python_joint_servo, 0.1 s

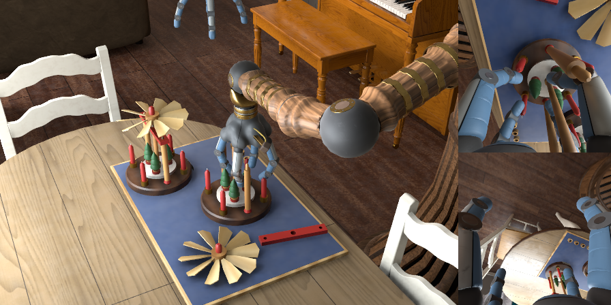R joints 67 84 -82 94 85 -98 -64, 684 -493 310, 0 0 -100, 0 100 0, 195, tips 0 -110 179, 109 0 179, 0 109 179, -109 0 179. L joints 35 77 -103 105 73 -81 -42, 624 77 106, 0 0 -100, 41 91 0, 68, tips 0 44 179, 44 0 179, 0 -44 179, -43 0 178. Torso joints 341. Camera 733 1381 1055, -4 -83 -56, -100 7 -3
right.servo_j([1.165, 1.471, -1.426, 1.635, 1.478, -1.719, -1.115])
right.gripper.move(0.195)
right.move_thumb(0.000, -0.110, 0.179)
right.move_index(0.109, 0.000, 0.179)
right.move_middle(0.000, 0.109, 0.179)
right.move_ring(-0.109, 0.000, 0.179)
left.servo_j([0.609, 1.340, -1.795, 1.830, 1.281, -1.413, -0.726])
left.gripper.move(0.068)
left.move_thumb(0.000, 0.044, 0.179)
left.move_index(0.044, 0.000, 0.179)
left.move_middle(0.000, -0.044, 0.179)
left.move_ring(-0.043, 0.000, 0.178)
torso.move(0.341)

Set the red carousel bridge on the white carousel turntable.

left.servo_j([0.611, 1.363, -1.773, 1.847, 1.307, -1.431, -0.720])
left.gripper.move(0.069)
